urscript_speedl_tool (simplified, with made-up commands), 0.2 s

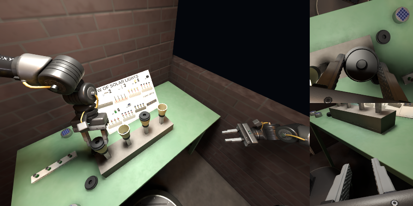R 390 567 303, -95 32 5, 2 -8 100, 35. L -233 433 209, 4 94 -34, -99 0 -13, 55. Base. Camera 665, 0 71 71, 100 0 0

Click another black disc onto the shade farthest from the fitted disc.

right: speedl(in_tool([0.000, 0.000, 0.000, 0.00, 0.00, 0.00]), a=5)
right: rq_move(174)
left: speedl(in_tool([0.016, -0.004, -0.056, -0.01, 0.02, 0.00]), a=5)
left: rq_move(150)
set_base([0.000, 0.000, 0.00])
